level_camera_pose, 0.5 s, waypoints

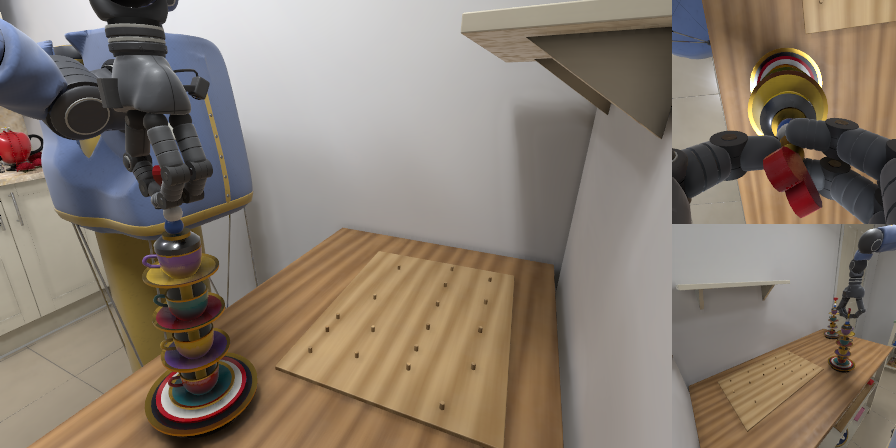R -223 136 459, 1 100 1, 79 0 -61, 0, tips 0 -13 158, 15 10 160, -15 10 159. Base. Camera 475, 0 35 94, 100 1 0
R444534365501600501579500439000t500500500i500500500m500500500 B500500500

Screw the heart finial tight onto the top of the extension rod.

R444534365501600501579500439011t500494500i500506501m500506500
